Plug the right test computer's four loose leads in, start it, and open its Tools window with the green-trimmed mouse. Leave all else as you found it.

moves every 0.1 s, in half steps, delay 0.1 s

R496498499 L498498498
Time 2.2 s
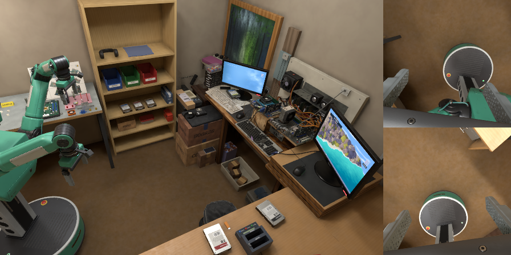C540 R387709411500600500489500401110e304691391 L333698538499600500488500401110e269685590

R498496498 L498496498
R498490498e505496503 L498490498e504490497
R498482498e504484501 L496480499e504482499
R495472497e504474499 L495472497e504472499
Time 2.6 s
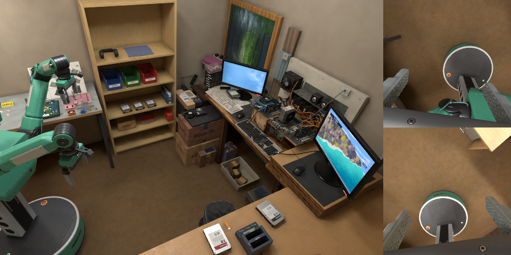C540 R387708411500600500489500401110e304691391 L333696538499600500488500401110e269685590

R495466497e504470501 L495466497e504466499
R495458497e505464503 L498456498e504458497
R498450498e507464507 L498448498e503454495
R498446498e510464511 L498446498e505452493
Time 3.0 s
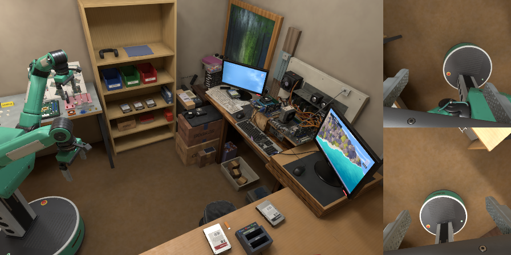C540 R387700411500600500489500401110e304683391 L333688538499600500488500401110e269678590

R498450498e510464509 L498448498e505454495
R496454499e505462503 L498454498e504456497
R496456499e504462501 L496458499e504458499
R496456499e505462503 L495456497e504458499
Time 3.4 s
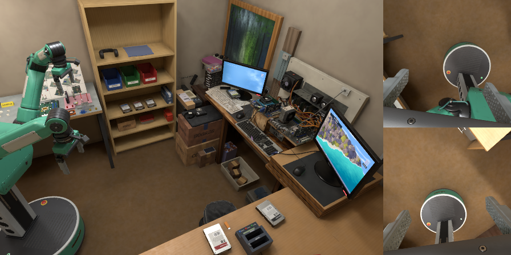C540 R387690411500600500489500401110e304674392 L333678538499600500488500401110e269668589

R498456498e507462505 L498454498e504456497
R498454498e507462505 L498454498e504454497
R498458498e504460501 L498456498e504456499
R496456499e504460501 L495456497e504456499
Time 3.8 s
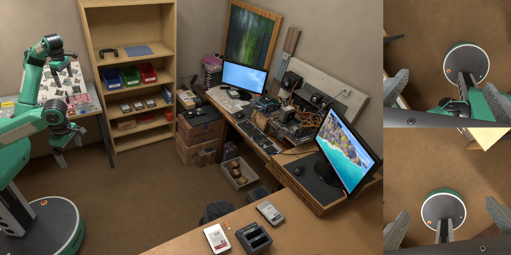C540 R387680411500600500489500401110e304665392 L333669538499600500488500401110e269659589

R495454497e505460503 L496454499e504456497
R495456497e505462503 L496454499e504456497
R496458499e504462501 L498458498e506458497
R498458498e507462503 L497456496e506458497
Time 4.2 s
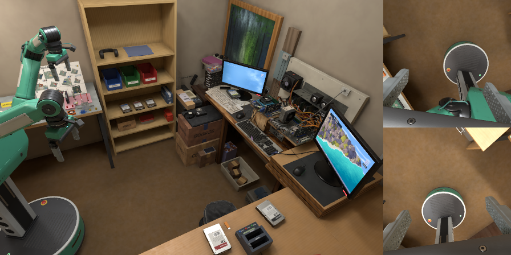C540 R387671411500600500489500401110e304656392 L333660538499600500488500401110e269649589

R498454498e507462505 L497454496e506456497
R496454499e507462505 L498452498e504454497
R496458499e504460501 L496458499e504458499
R495456497e505462503 L496456499e504456497
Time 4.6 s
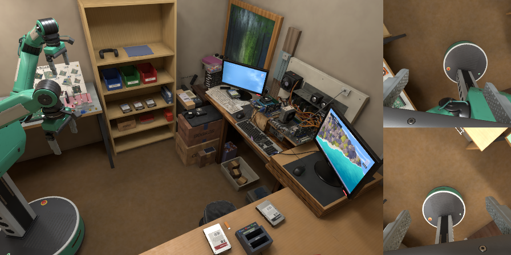C540 R387662411500600500489500401110e304647392 L333650538499600500488500401110e269640589

R495454497e507462505 L498454498e504456497
R496458499e507462503 L497456496e506458497
R498458498e507462503 L497458496e506458499
R498456498e507462503 L496456499e504456499
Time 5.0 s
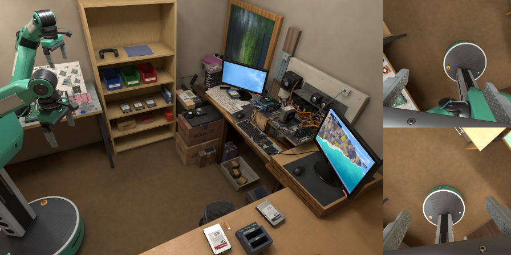C540 R387653411500600500489500401110e304637392 L333641538499600500488500401110e269631589

R496456499e505460503 L496454499e504456497
R495458497e505462503 L496456499e504458497
R495458497e505462503 L496458499e504458497
R495462497e504462499 L497462496e504460501
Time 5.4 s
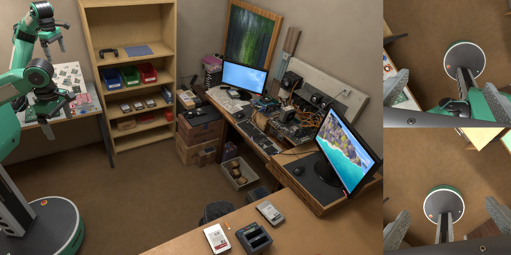C540 R387644411500600500489500401110e304628392 L333632538499600500488500401110e269622590

R496470499e501464494 L497470496e505464503
R496480499e503476495 L498480498e504474501
Re504492501 L496488499
hold
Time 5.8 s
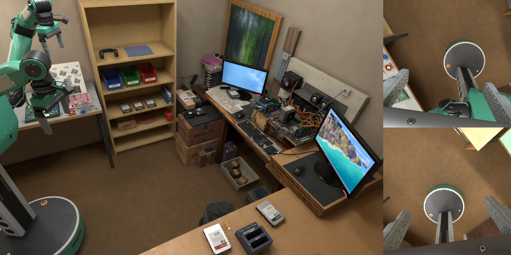C540 R387638411500600500488500401110e303620391 L333627538499600500488500401110e269615590

hold
hold
hold
hold
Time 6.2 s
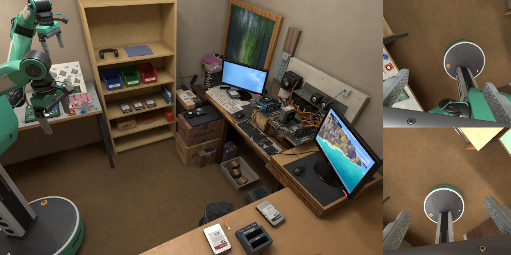C540 R387638411500600500489500401110e303620391 L333627538499600500488500401110e269614590

R498500500502500500500
R501508504504502499500
R504516510504502501500
R505522515506504501500
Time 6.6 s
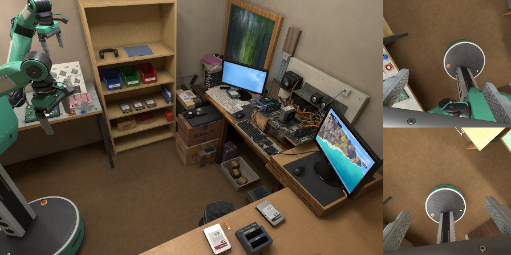C540 R388640412500600501488501401110e304620391 L333627538499600500488500401110e269614590

R506528523509504503500e519520491
R507534527512506502500e522524484
R510538533515508504500e522530486
R508542537517508503500e524530486
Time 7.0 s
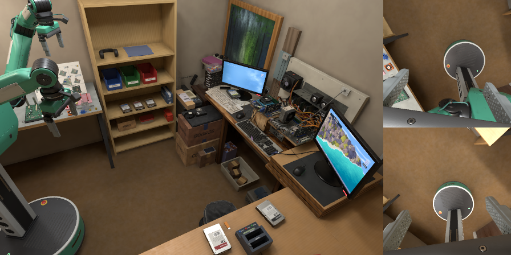C540 R390647418499600508484508402110e306623388 L333627538499600500488500401110e269614590

R508544545517510505500e526534486
R503544552519512505500e527536479
R501544557523512506500e526538475
R498540559526514508500e526542475
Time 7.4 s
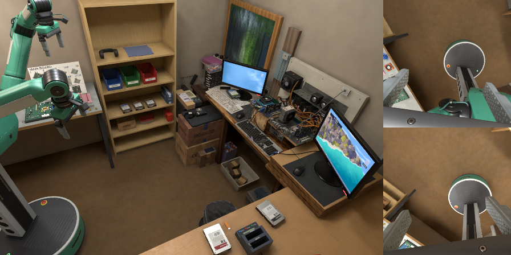C540 R392656428496598522476520405110e310629384 L333627538499600500488500401110e269614590

R493536564528516510500e528546475
R489530569530518511500e528552471
R483522570533520515500e527554469
R479512568535522516500e527558467
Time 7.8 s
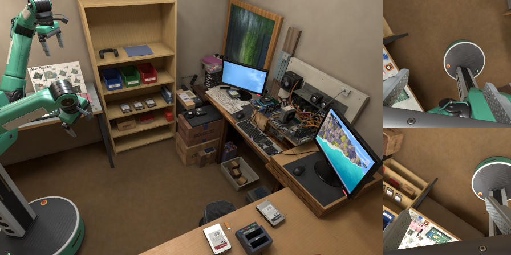C540 R391664443493591542463536415110e315638378 L333627538499600500488500401110e269614590

R472498565536522518500e523562466
R468484562538524522500e520564464
R465470555541524526500e516566463
R463458545543526527500e513572459
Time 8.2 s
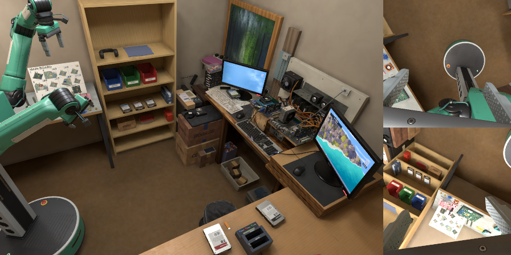C540 R386663457489575566443549434110e319650370 L333627538499600500488500401110e269614590

R461444531544526531500e511576460
R459432519548526534500e509584458
R464434512554524542500e508592460
R479450508557522549500e509602470
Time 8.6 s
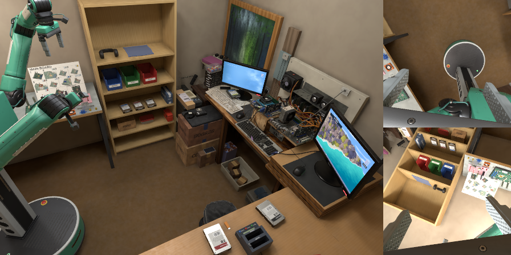C540 R378651463490546588421550465110e321665360 L333627538499600500488500401110e269614590

R497470505558520555500e509608478 L498500498
R512486500559518559500e503610481
R521492490557518561500e498612486 Le506500499
R527498477557518563500e492620489
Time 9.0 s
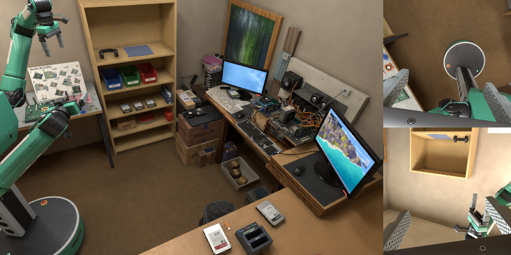C540 R379645464494502600403522494110e322686354 L333627538499600500488500401110e269614590

R532502462558516565500e487616492
R538510447558514569500e476614490
R542520434556512570500e470610493
R546532421557512572500e462608492
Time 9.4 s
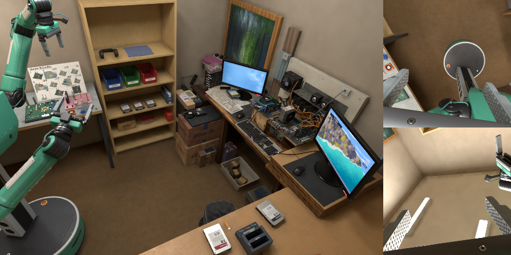C540 R386646455515463592404472504110e318710351 L333627538499600500488500401110e269614590

R546544411559512571500e454606492
R543556406559512571500e448602493
R540570400558512569500
R533582397558512567500
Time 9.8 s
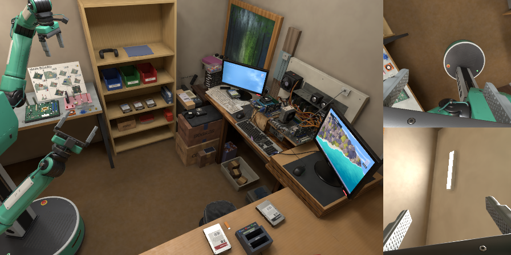C540 R397657436547445569432428489110e309731348 L333627538499600500488500401110e269615590

R527596396558512567500
R517608396558512565500
R507618397555512564500e424570496
R498626401555514562500e420560493
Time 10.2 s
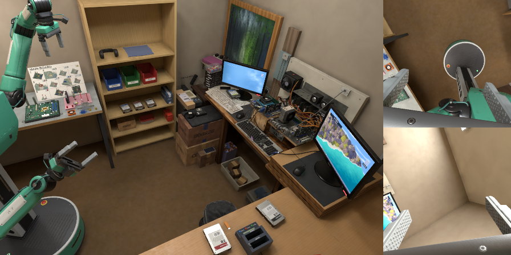C540 R402678413578453541470414458110e294750347 L333627538499600500488500401110e269615590

R484628407553516560500
R473634413552518558500
R462632421550520555500
R452630429547520553500e421538499
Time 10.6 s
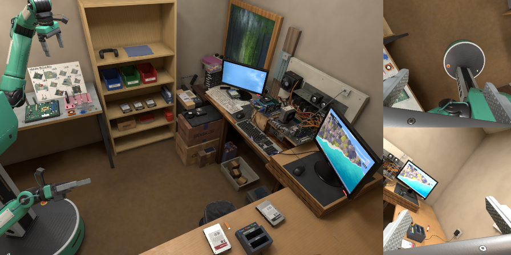C540 R398707393597480517499430429110e276762345 L333627538499600500488500401110e269614590

R440628435543520552500e420526493
R431624441541522548500e422522495
R424616448538524546500
R419608453536524545500
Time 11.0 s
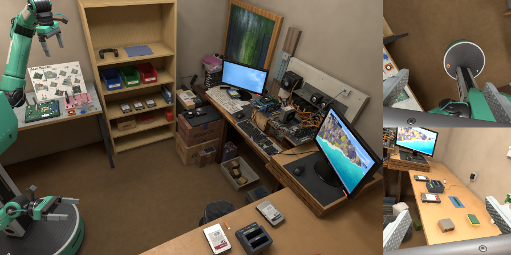C540 R385734380599514501507458410110e258768345 L333627538499600500488500401110e269614590

R414600460533522541500
R411592466529522540500e433504497
R410582471525524538500e440500496
R411574474522524537500e445498497
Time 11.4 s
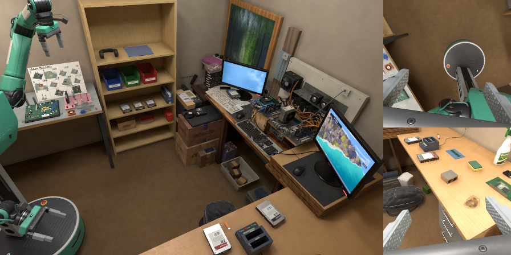C540 R367755371589544492500482402110e241771344 L333627538499600500488500401110e269614590

R412566480520522533500e447498499
R414556484517520532500e451496498
R418548485515518528500e455494497
R423540489513518526500e461492496
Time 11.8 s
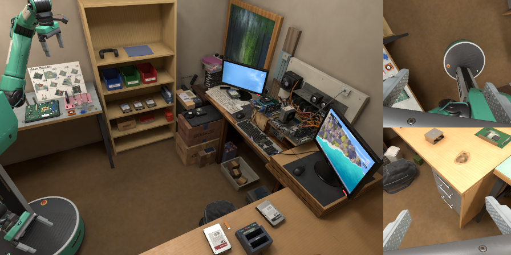C540 R348769367575565487487495401110e229770344 L333627538499600500488500401110e270614590

R429536490510516525500
R436528491508514521500
R440524494507514519500
R447518497507512515500e477492498
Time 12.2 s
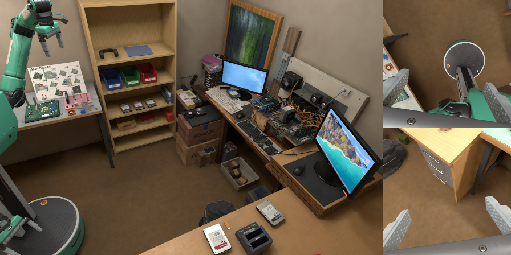C540 R334776365561578485476499403110e220769343 L333627538499600500488500401110e270614590

R455514495504510513500e481490495
R463510496502508512500e487492496
R471508499502506510500
R482506499503504506500
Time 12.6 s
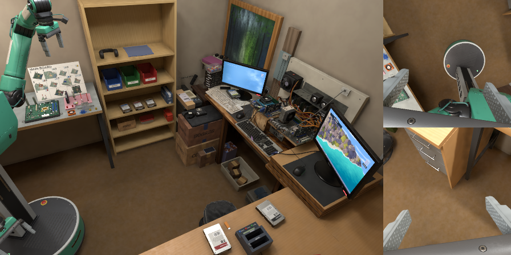C540 R325779364552584483469500405110e215767343 L333627538499600500488500401110e270614590

R490502500
hold
hold
R498498500
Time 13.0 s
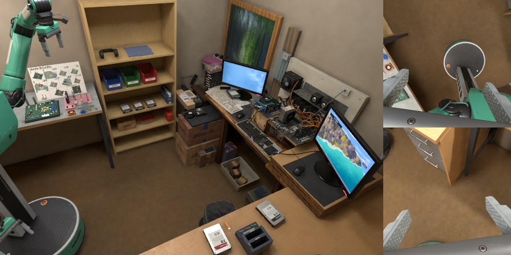C540 R323780364550585483468500405110e214767343 L333627538499600500488500401110e270614590

hold
hold
R496496501
hold
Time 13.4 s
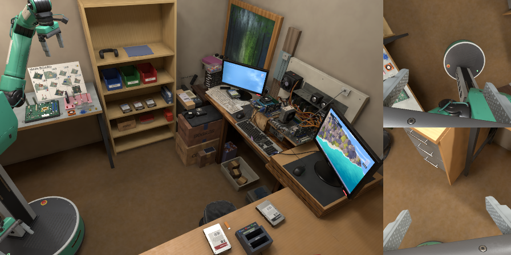C540 R323780364550585483468500405110e214767343 L333627538499600500488500401110e270614590

hold
hold
B501500500
B504501501
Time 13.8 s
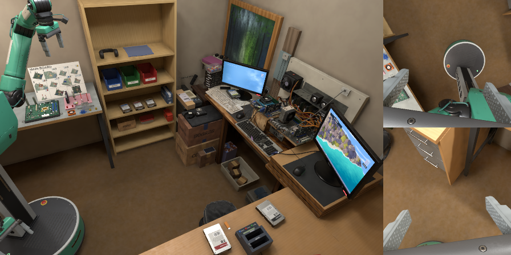C540 R323780364550585483468500405110e214767343 L333627538499600500488500401110e270614590

B508502502
B511504503
B515505504
B519506506
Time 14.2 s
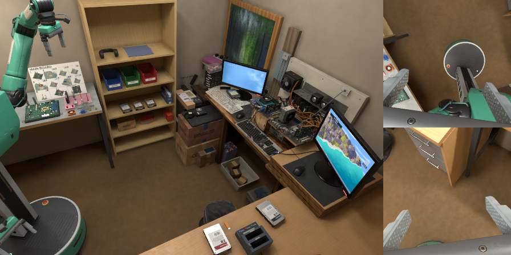C540 R327780365551585484469500405110e217767343 L336627539499600500489500401110e272614591

B523507507
B527508507
B531509508
B534510510
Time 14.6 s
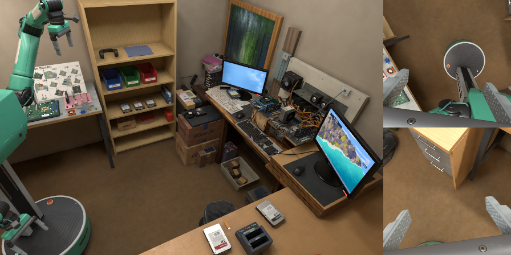C540 R340780369551585485470500404110e229767345 L345627543499600500491500400110e280614593

B537511511
B540512511
B543513512
B547514513
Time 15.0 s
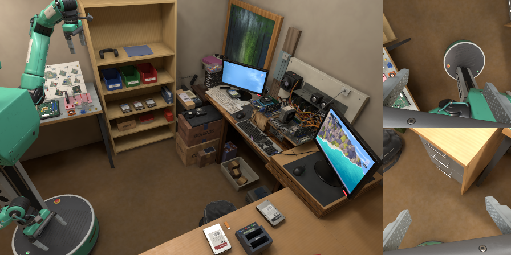C540 R360780376551585486474500404110e249767348 L360627550499600500494500400110e292614598

B550515514
B553516515
B555517515
B557518516
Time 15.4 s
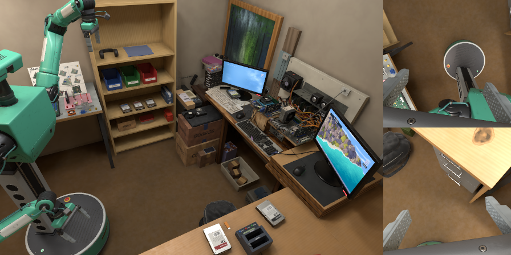C540 R386780385552585489478500403110e276767353 L379627559499600500498500400110e308614604

B559519517
B562519517
B564519518
B566520518
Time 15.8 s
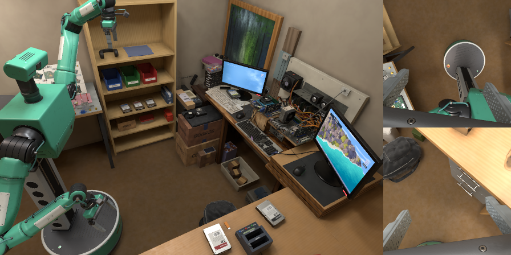C540 R416779399552585491482500402110e307767361 L400627572499600500503500400110e327614613

B567521519
B568522519
B569522520
B571522520
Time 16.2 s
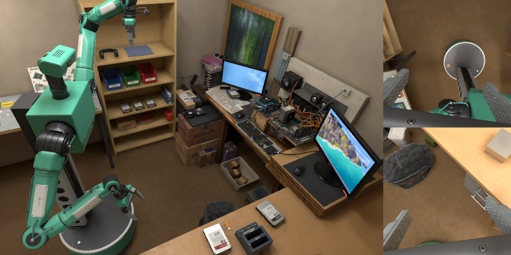C540 R450780415553585494488500401110e342767371 L424627588499600500509500400110e348614624

B572522520
B572522520
B572523520
B572523520
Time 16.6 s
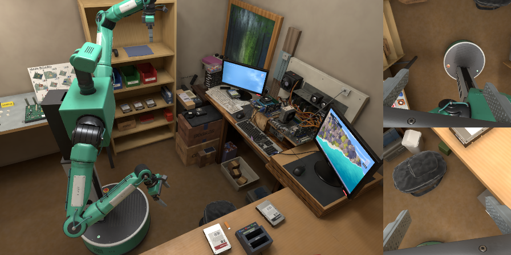C540 R484780435553585497494500400110e379767384 L448627605499600500515500401110e370614638

B572523520
B572522520
B572522520
B571522520
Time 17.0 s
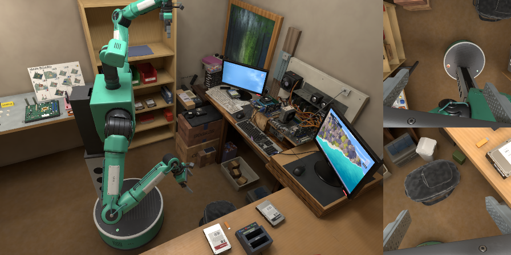C540 R517780457553585500500500400110e416767400 L471627625499600500521500402110e391614652

B570522520
B569521519
B568521519
B566521519
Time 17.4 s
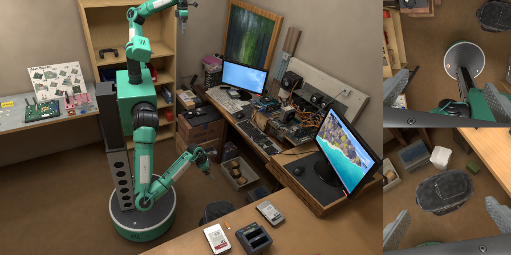C540 R548780480553585503506500400110e450767417 L492627645499600500526500404110e411614668

B564520518
B562519517
B560519517
B558518517
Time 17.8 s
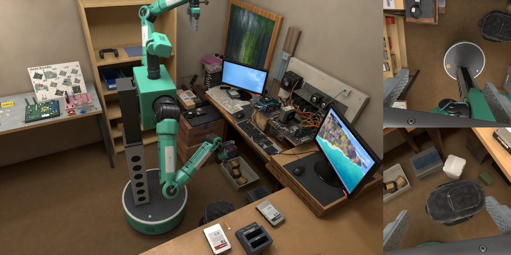C540 R575780502553585506511500401110e481767435 L510627664499600500531500405110e429614683

B556517516
B554516515
B551516514
B547515513
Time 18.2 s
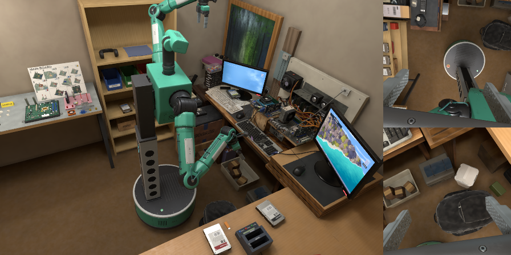C540 R597780523552585509516500401110e507767452 L525627682499600499536500407110e443614697

B544514512
B542512512
B539511511
B535511510
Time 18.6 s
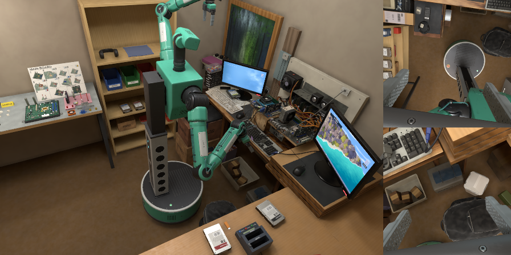C540 R614779540552585511519500402110e528767466 L536627696499600499539500408110e454614709

B531510508
B528508508
B524507507
B521506506
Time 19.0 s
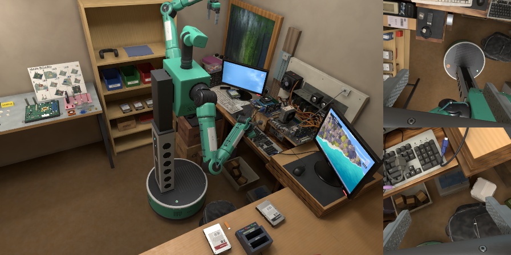C540 R626780552552585512522500402110e542767477 L544627707499600499542500409110e462614717

B517505504
B513504504
B509503503
B505502501
